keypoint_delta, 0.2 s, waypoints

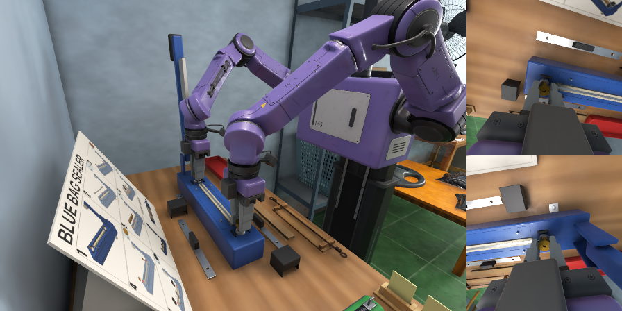R -106 340 683, 0 100 0, -53 0 85, 23. L 28 341 444, 0 100 -1, -52 1 85, 22. Base. Camera 1231, 1 37 93, 100 -3 0

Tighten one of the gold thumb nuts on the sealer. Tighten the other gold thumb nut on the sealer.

R500500500473500500526500501 L499500499527500501476501503
